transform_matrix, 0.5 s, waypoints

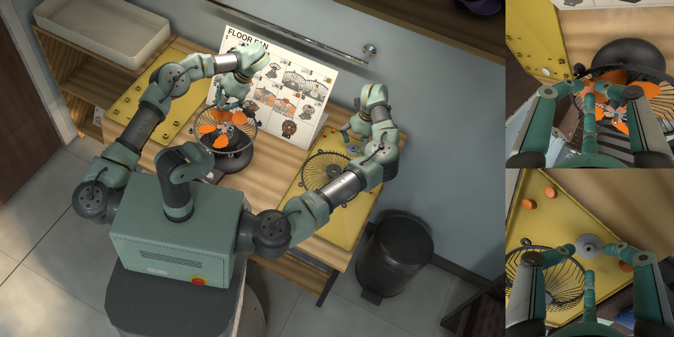R 585 -457 830, 0 0 -100, -17 -99 0, 50, tips 0 -33 147, 29 16 146, -28 16 147. L 556 14 935, -10 39 -91, 17 -90 -40, 15, tips 0 17 146, 16 -9 146, -10 -6 145. Base. Camera -461 -213 2167, 54 6 -84, 18 -98 5
right matrix: 0.986 -0.167 -0.003 0.585 -0.167 -0.986 0.002 -0.457 -0.003 -0.001 -1.000 0.830; gripper: 0.050; thumb: 0.000 -0.033 0.147; index: 0.029 0.016 0.146; middle: -0.028 0.016 0.147
left matrix: 0.980 0.174 -0.101 0.556 0.200 -0.898 0.392 0.014 -0.022 -0.404 -0.914 0.935; gripper: 0.015; thumb: 0.000 0.017 0.146; index: 0.016 -0.009 0.146; middle: -0.010 -0.006 0.145
base: 0.000 0.000 0.000

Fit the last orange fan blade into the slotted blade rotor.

right matrix: 0.986 -0.167 -0.003 0.585 -0.167 -0.986 0.002 -0.457 -0.003 -0.001 -1.000 0.829; thumb: 0.000 -0.034 0.147; middle: -0.029 0.017 0.146
left matrix: 0.980 0.175 -0.097 0.556 0.199 -0.896 0.398 0.014 -0.017 -0.409 -0.912 0.941; gripper: 0.019; middle: -0.015 -0.009 0.147
